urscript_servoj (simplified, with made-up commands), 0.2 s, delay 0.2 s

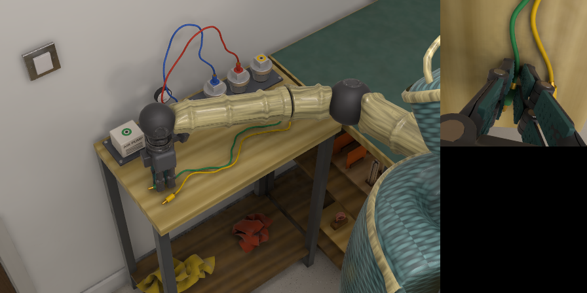R joints 75 -12 97 77 74 96 172, 608 404 18, 0 2 -100, -100 -10 0, 12. Torso joints 575. Camera -449 558 1389, 62 -18 -76, -31 -95 -2
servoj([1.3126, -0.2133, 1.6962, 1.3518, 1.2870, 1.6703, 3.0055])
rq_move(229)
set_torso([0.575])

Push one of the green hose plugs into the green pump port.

servoj([1.3677, -0.2279, 1.6901, 1.3624, 1.2868, 1.7045, 2.9690])
rq_move(254)
